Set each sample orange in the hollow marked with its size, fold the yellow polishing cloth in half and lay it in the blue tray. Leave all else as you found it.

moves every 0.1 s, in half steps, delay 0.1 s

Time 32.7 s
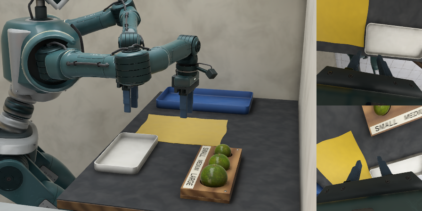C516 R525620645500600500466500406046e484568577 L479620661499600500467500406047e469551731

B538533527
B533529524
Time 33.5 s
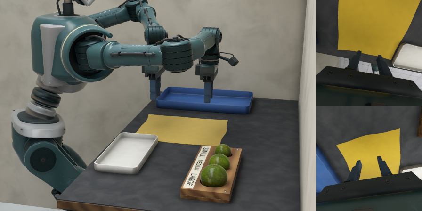C516 R543620684500600500477500403046e513568615 L496620695499600500477499403047e480551766

hold
hold
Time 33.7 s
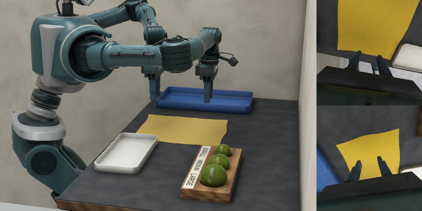C516 R543620683500600500477500403046e513568614 L496620694500600500477500403047e480551766

R500504500 L500504500
R502526501 L499526502
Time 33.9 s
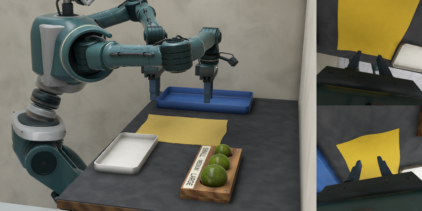C516 R543620683500600500477500403046e513568614 L496620694500600500477500403047e480551766

R503552502 L499552504
R504576505 L501576506
